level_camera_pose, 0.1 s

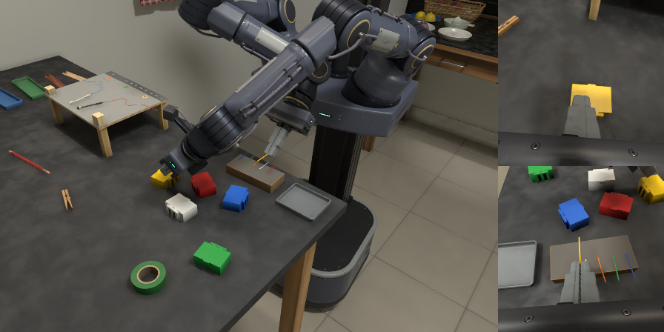R 66 536 786, -47 69 -56, -77 0 64, 0. L -177 549 722, -59 72 35, 51 0 86, 0. Camera 603, 1 59 80, 100 -2 0
R517634446453569444423500564000 L456637430441572535551500586000

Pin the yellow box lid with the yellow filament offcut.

R504633449456569442421500561000 L455640431442573535551500586001
